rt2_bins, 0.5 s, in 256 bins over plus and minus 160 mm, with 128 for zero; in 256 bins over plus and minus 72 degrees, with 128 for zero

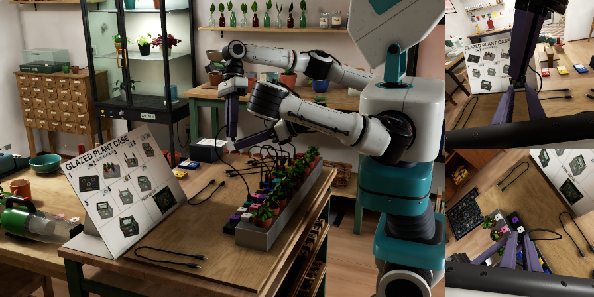R 523 122 279, -12 38 -92, 72 -60 -34, 12. L 495 121 246, 90 16 -41, 15 -99 -6, 24. Base. Camera -57 1386 721, 41 -85 -33, -90 -43 -3

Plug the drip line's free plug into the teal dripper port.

0 114 104 132 130 123 138 255 105 149 142 127 134 128 208 128 128 128
